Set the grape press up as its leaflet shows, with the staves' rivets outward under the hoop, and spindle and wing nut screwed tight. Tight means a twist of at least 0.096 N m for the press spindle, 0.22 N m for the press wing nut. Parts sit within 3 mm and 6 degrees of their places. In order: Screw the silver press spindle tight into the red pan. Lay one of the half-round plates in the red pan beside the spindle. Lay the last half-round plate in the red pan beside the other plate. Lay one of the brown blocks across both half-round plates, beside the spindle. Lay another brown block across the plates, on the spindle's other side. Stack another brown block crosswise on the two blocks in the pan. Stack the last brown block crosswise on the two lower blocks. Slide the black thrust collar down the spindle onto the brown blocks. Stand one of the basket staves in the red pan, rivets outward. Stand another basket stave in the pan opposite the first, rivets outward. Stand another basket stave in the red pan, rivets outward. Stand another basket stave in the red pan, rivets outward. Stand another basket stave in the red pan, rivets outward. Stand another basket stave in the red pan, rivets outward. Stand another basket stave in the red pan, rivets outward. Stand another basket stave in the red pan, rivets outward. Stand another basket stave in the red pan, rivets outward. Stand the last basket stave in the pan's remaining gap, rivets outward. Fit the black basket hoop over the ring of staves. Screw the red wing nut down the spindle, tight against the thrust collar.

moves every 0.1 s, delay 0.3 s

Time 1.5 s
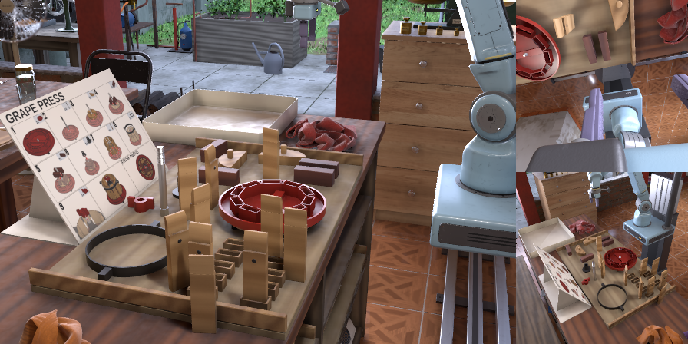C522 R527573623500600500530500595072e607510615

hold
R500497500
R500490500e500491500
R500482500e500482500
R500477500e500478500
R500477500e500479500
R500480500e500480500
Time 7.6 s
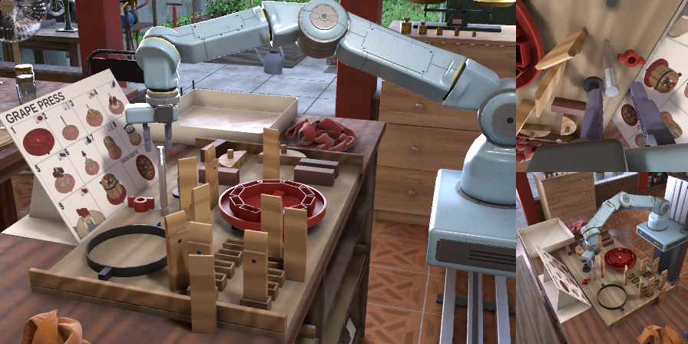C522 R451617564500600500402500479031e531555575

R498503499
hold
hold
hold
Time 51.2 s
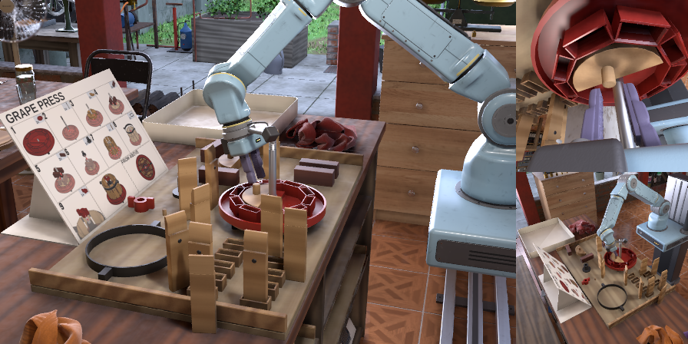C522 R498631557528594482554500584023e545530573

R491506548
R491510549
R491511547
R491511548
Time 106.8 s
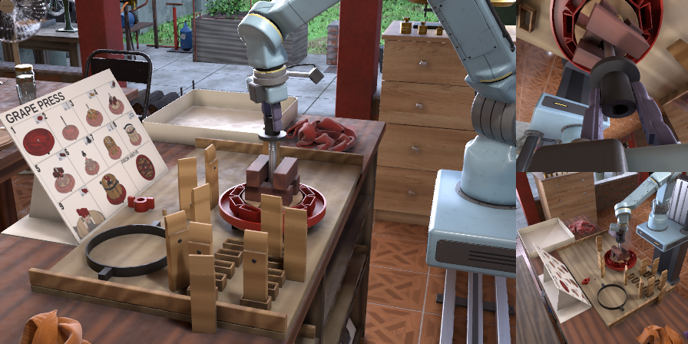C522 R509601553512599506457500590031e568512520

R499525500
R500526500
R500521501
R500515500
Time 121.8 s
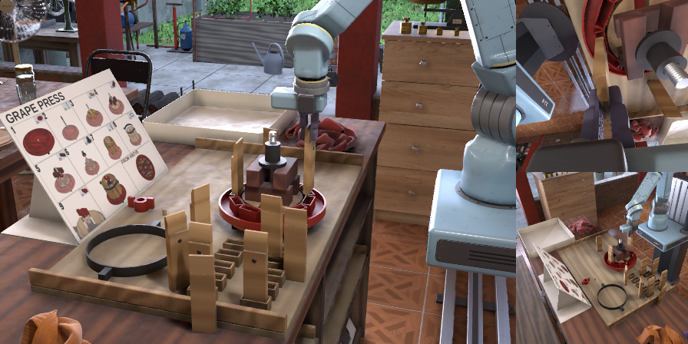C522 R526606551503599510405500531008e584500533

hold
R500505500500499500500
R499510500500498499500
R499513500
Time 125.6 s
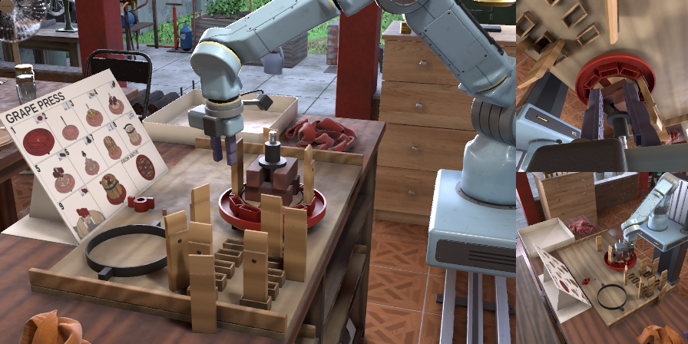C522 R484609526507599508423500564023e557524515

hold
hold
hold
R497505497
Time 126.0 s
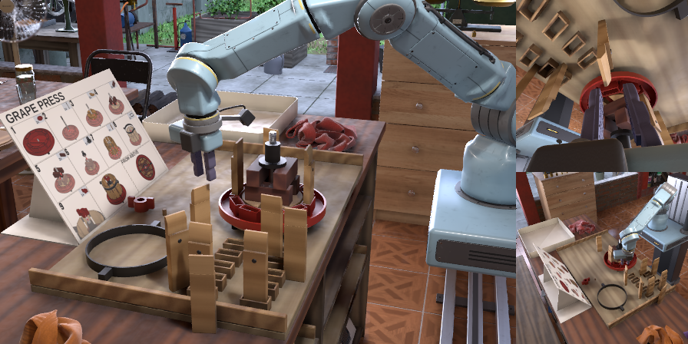C522 R477614522508599507428500569023e549534513

R493511493
R493517493
R495520496
R498517498
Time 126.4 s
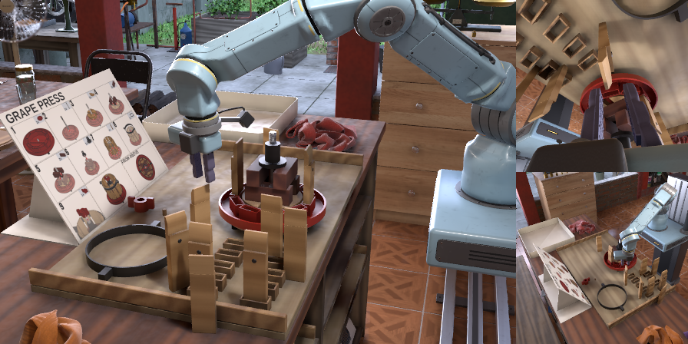C522 R476615521507599507428500569023e549535512

R499512499
R499506500
R498502501
hold
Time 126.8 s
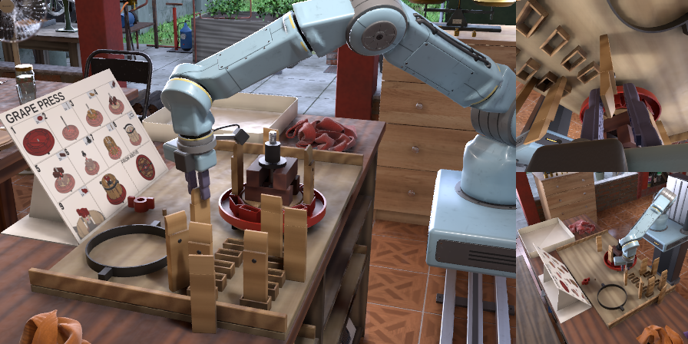C522 R474623519507599507428500569023e546540511

hold
R500500500501500501477
hold
R500500500500500500500
hold
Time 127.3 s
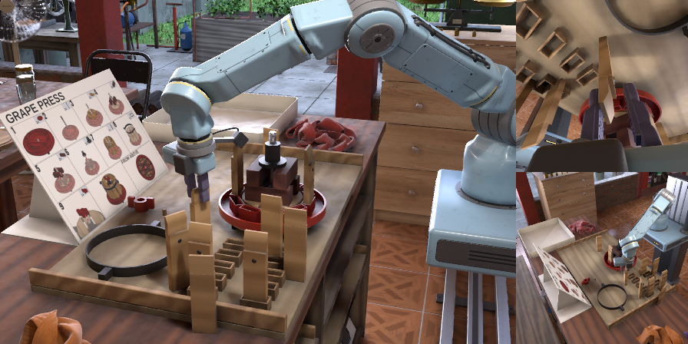C522 R474624519507599507428500569023e545541511

hold
hold
hold
hold
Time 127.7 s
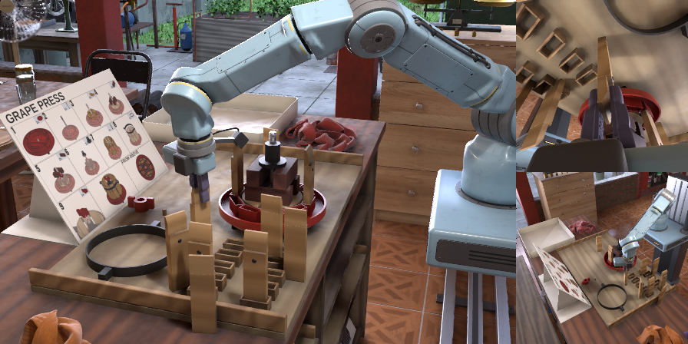C522 R474624519507599508428499569008e545541511

R502490503500497500500
R505479508500492500500
R510473519500482500500
R514474528500473499500
R516477533500469500500e516469522
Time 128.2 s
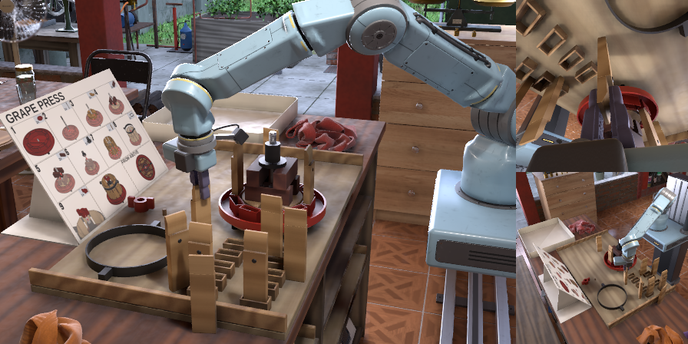C522 R474621520506599508425499566008e546540511

R517481534500468500500e517470522
R518483534500467500500e517472525
R517485534500468500500
R516490531500470500500
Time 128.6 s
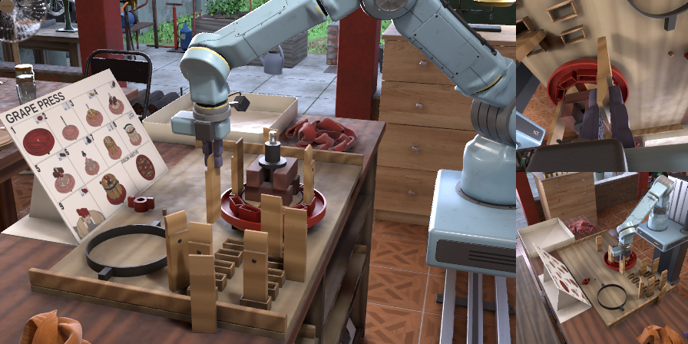C522 R481610533503599510405499531008e552527519

R514496528501472500500
R510505520501481500500
R505511510500490500500
R502508504
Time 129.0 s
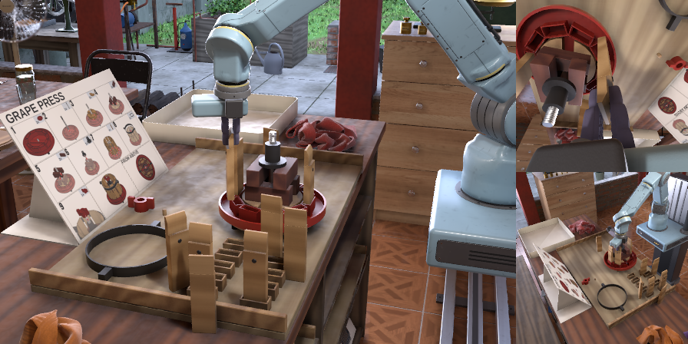C522 R487605545498599510401499488008e559516531

R501502501500499500500
hold
R500500500
R500501500
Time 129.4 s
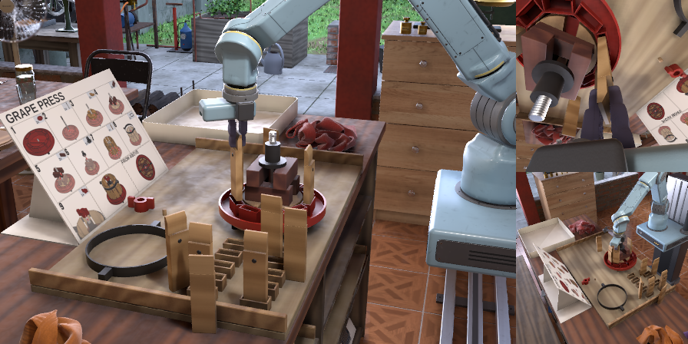C522 R490608551496599510405500469008e560514536

R500505500
R500511500499500499500
R499514500
R499514501
R500513500
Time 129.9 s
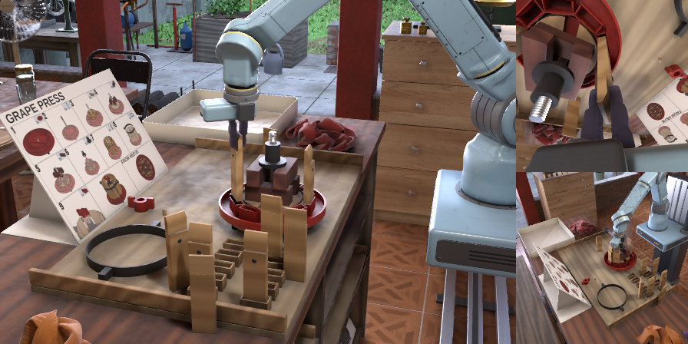C522 R490609551496599510405500469008e560514536

R500511500
R500506500
hold
hold
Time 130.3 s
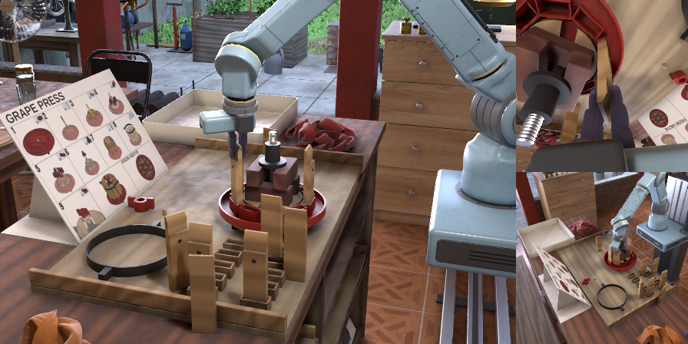C522 R490614551497600509405500469008e556517536

hold
R500501500500499500510
R500501500500499500508
R500501500
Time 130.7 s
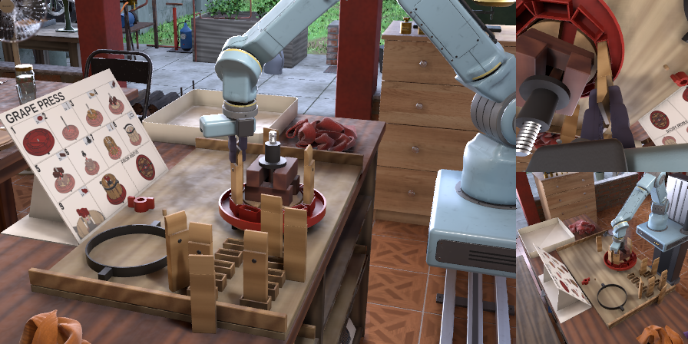C522 R490616551497599510405500469008e556517536

hold
hold
hold
R501497500
R501494501
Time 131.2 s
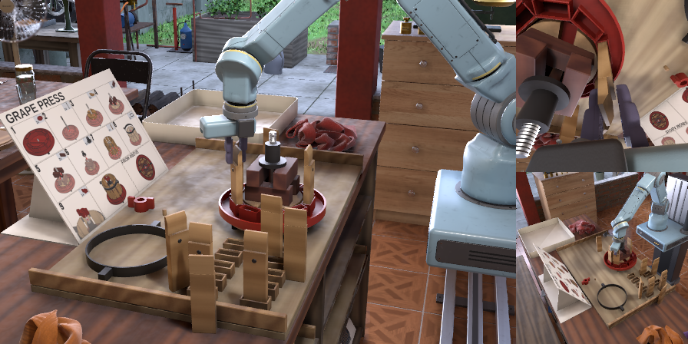C522 R490617551497599510405500468016e556517536

R501491501
R500490500
R500485499
R499481499500501500507e508494496
R498478494500504500500
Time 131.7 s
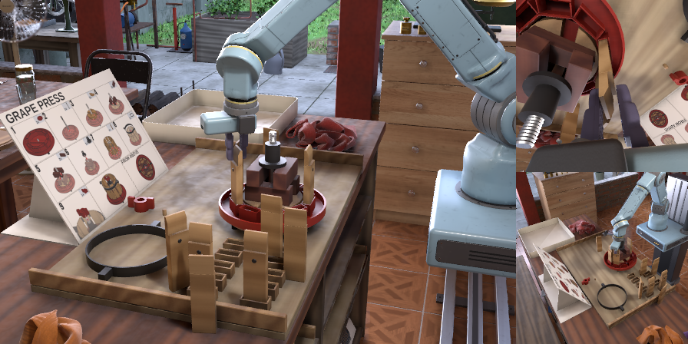C522 R490614552497599510405500468016e557516537

R495478486500508500500
R491484474500515500500
R488493464500521499500
R484502454501526499500
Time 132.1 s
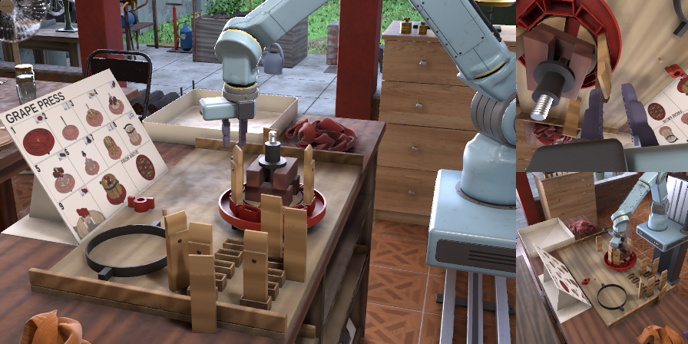C522 R490608551497599509405500469021e560513535

R483507451501529500500
R482510448500530500500e486528465
R482510450500529500500e486530467
R483509450500529500500e486532470
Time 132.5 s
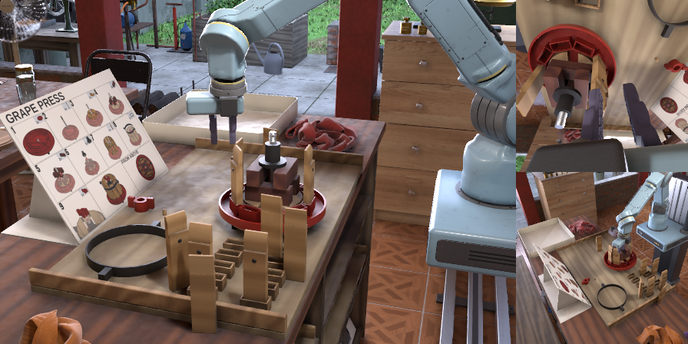C522 R485602536500599510400500500023e558518526

R483509449500529500500e486536473
R483510451500528500500
R484512454500527500500
R488514466500520500500
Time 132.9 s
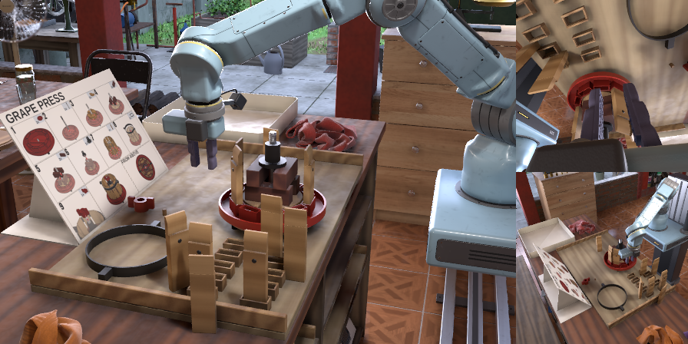C522 R477606513505599509411500545023e552531511

R493514480500511500500
R497509492499505500500
R499503498
hold
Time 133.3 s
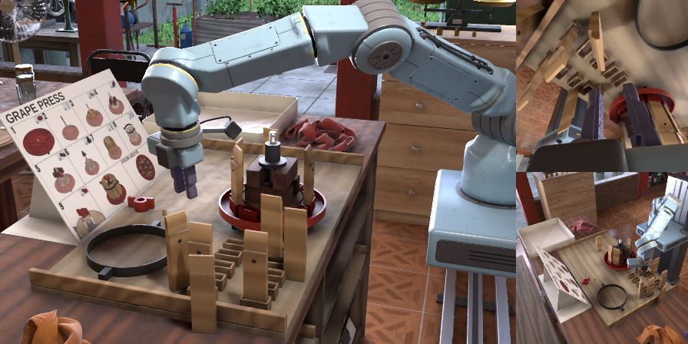C522 R470611493508599508434500575023e546547503

hold
R496505498
R492511495500500501500
R491518495
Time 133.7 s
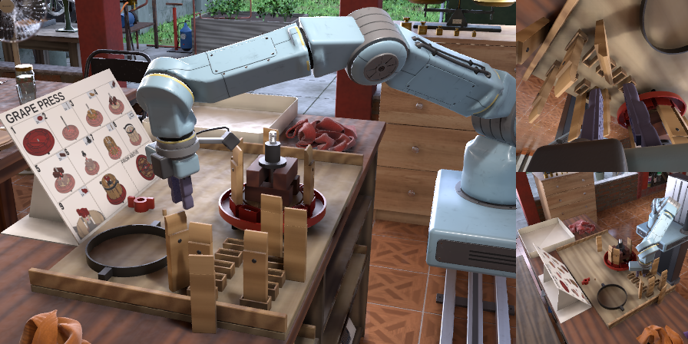C522 R470614491508599506438500578023e544550502

R494519496
R497517498
R499513500
R499507501
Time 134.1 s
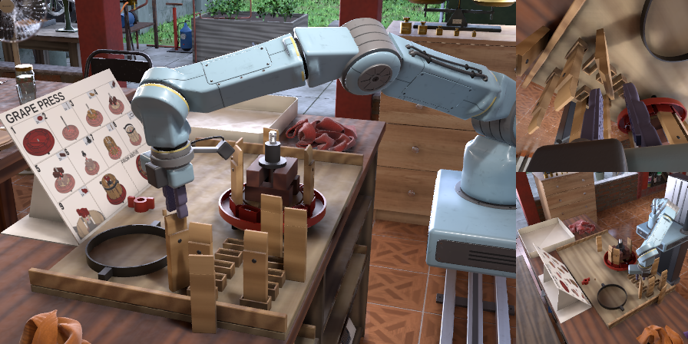C522 R467618489508599507437500578023e542555503

R498502502
hold
R500499500
R500499500500500500477
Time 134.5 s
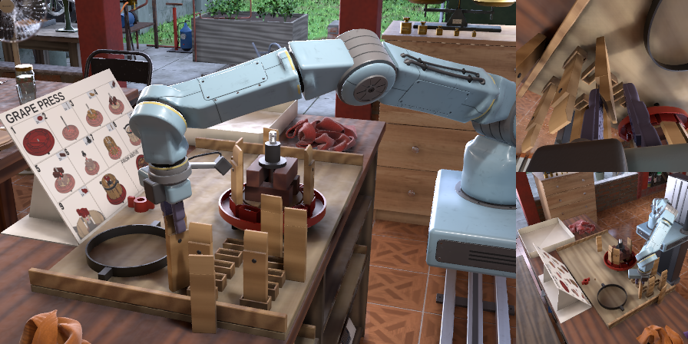C522 R466624489508599507437500578023e540559502

hold
R500500500
hold
hold
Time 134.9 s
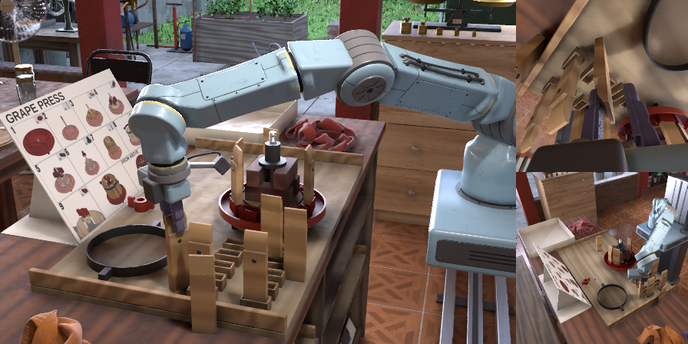C522 R466624489508599507437500578020e540559503

hold
hold
hold
hold
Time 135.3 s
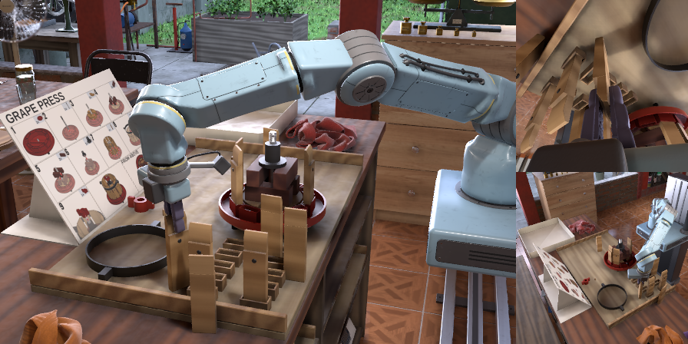C522 R466624489508599507437500578008e540559503

R502489502
R506477505
R516472515
R526476525e525456498
R532482531500501500500e529455499
R535488534
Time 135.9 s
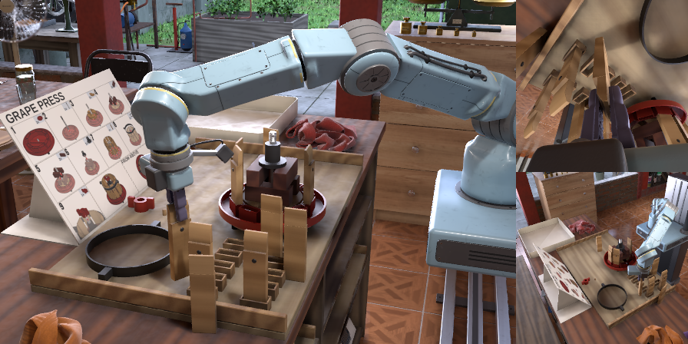C522 R468617491508600506437500578008e542555503

R537492536501501500500
R539493538
R539493537
R539494538500501499500e524470513
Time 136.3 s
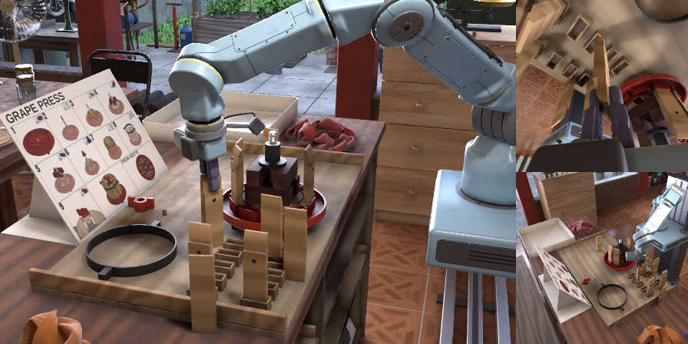C522 R482611505507600506438500579008e554535504

R538493537
R538493537501501500500
R538494538501501500500
R537496535
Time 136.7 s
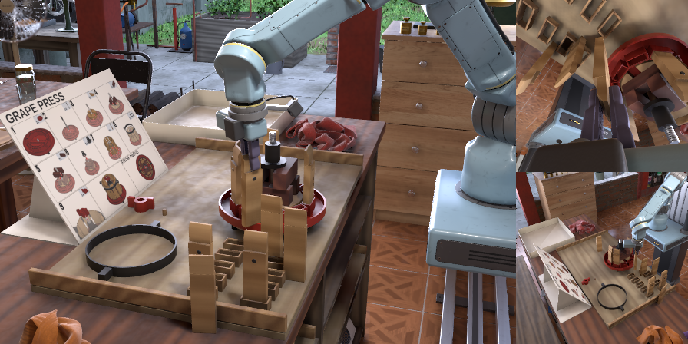C522 R499608522508600506440500580008e565519510

R528502528
R517508518e504496504
R508507508
R503503502
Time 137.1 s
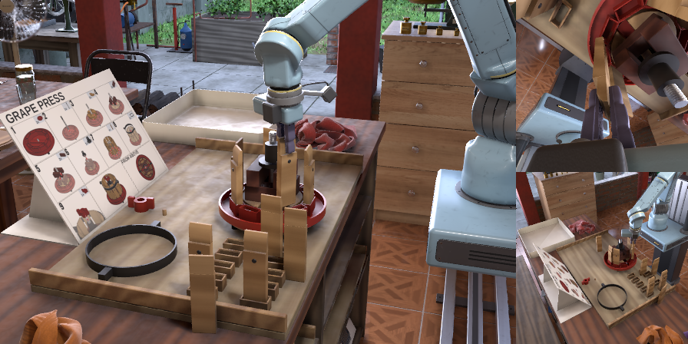C522 R514606536507600506440500580008e575508518

R501500501500501500500
hold
hold
R500504500
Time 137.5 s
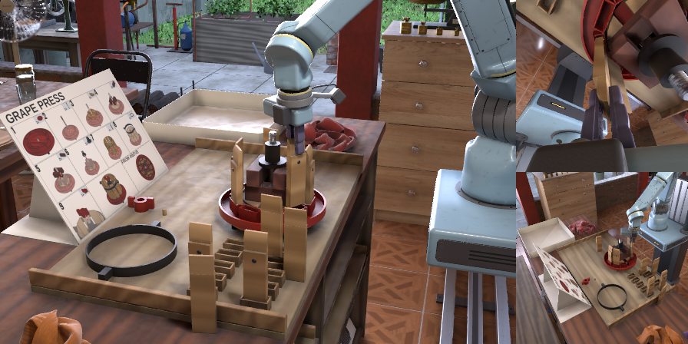C522 R519608541508600506440500580008e576507520

R500510500
R499513500
R499514500
R500513500500500500500
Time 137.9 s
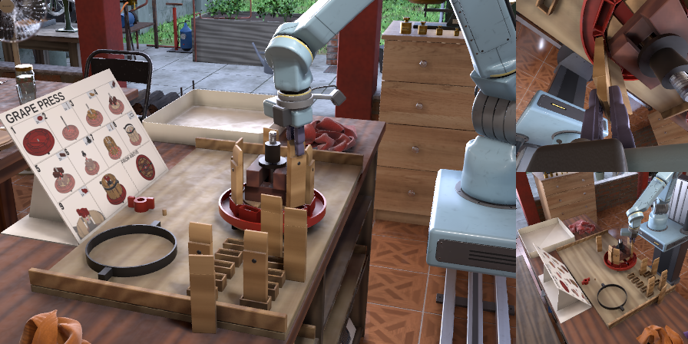C522 R519610541508600506441500581008e576507520

R500511500
R500507500
hold
hold
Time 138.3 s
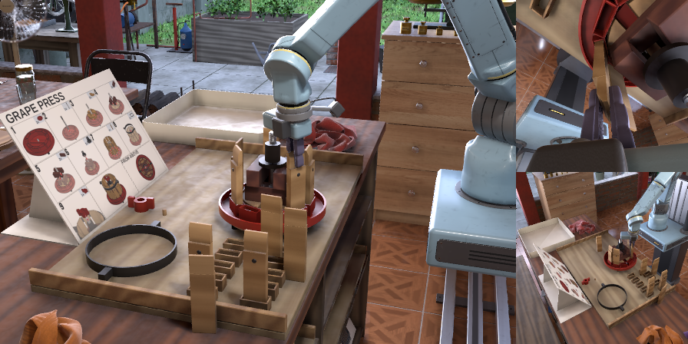C522 R519616541508599506441500581008e572510519

R500501500500500500510
R500501500500500500508
hold
hold
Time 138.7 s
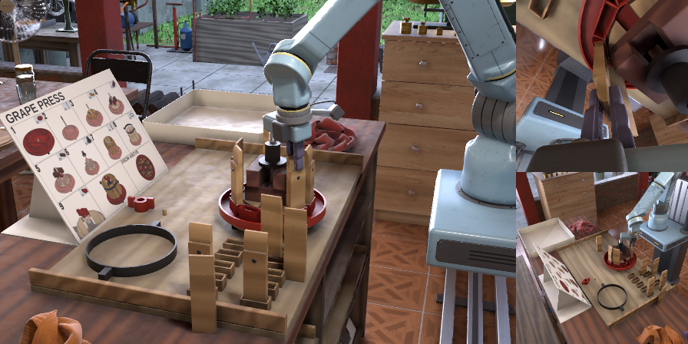C522 R519616541508600506441500581008e571510519

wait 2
R500497500
R501494499
R501493499
R500491499
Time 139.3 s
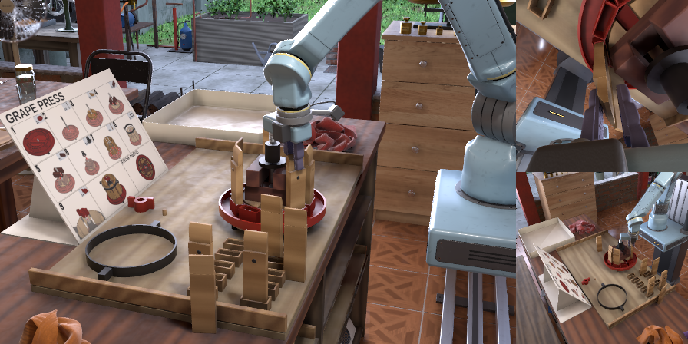C522 R519617541508600506441500581016e571511519

R499487500
R500482500500501500500
R499474496500504500500
R497469489500508500507e516493497
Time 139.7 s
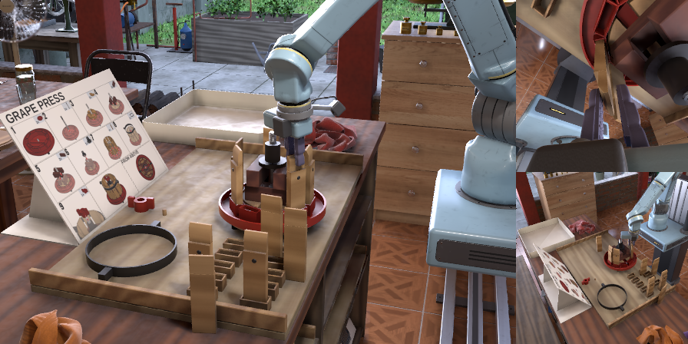C522 R519614540508600506441500581016e573509519

R494475480500516500500
R491485471500524499500
R490498466500528499500
R489507464500530500500
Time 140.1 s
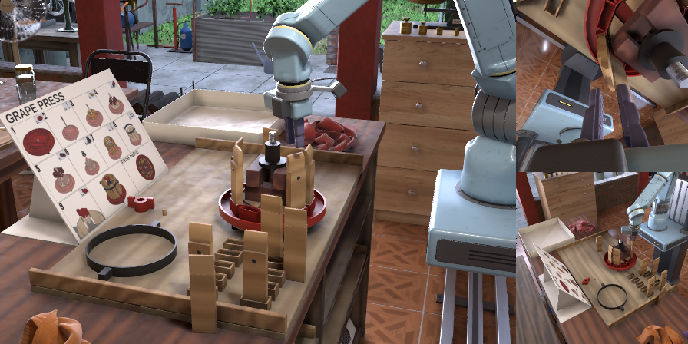C522 R519605539508600505445500583016e579506520

R489512462500531500500e492520468
R488516462500531500500e492523466
R489520464500529500500e492525469
R491523469500526500500e492525473
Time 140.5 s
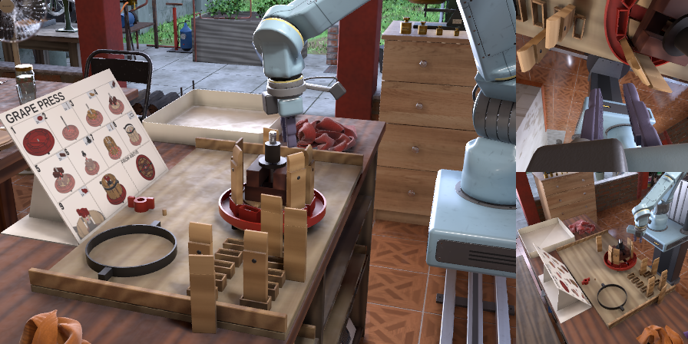C522 R515600526510599502478500598023e579510511

R493523479499518500500e492520480
R496519489499509500500
R499510497500504500500
R500503499500501500500
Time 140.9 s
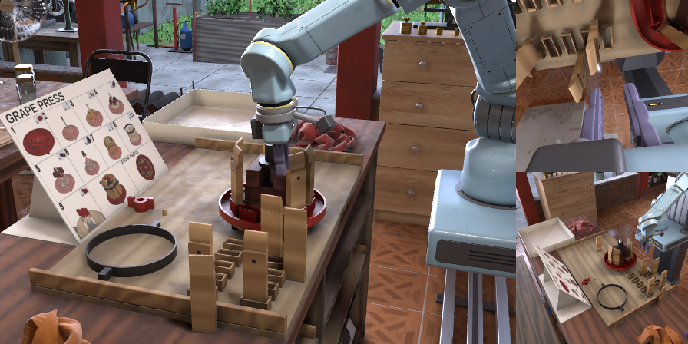C522 R510609509510599497529500596023e576520497

R500500500
hold
R500501501
R496505502
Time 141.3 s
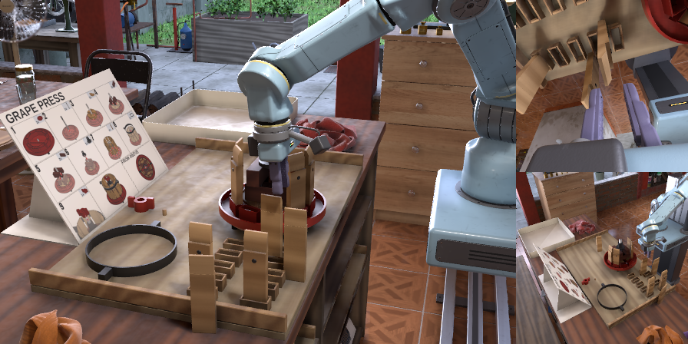C522 R509614505510599496537500593023e574524493

R492511504
R491517504
R494520503
R497516502
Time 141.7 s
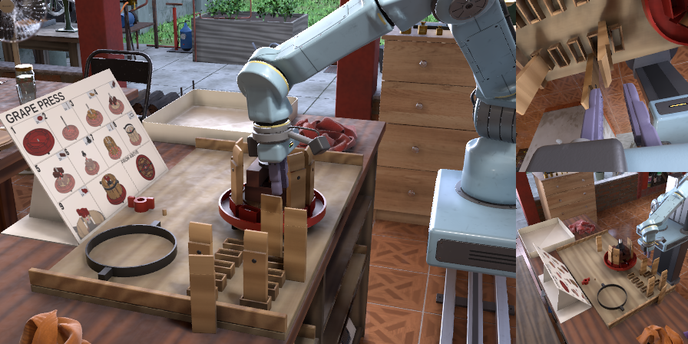C522 R508614506510599496537500593023e573525493

R499512501
R500506501
R501502502
hold
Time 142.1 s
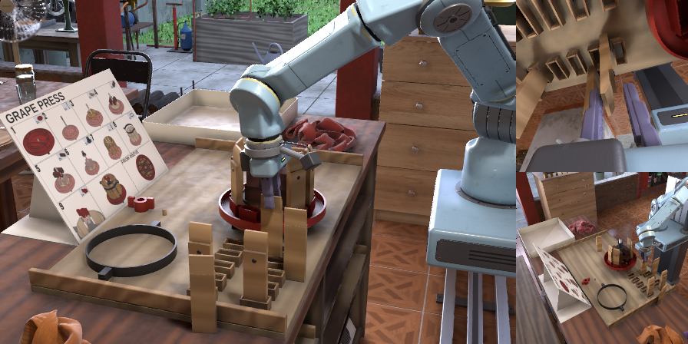C522 R505622507510599496537500593023e568529493

hold
R500500500500500500477
hold
hold
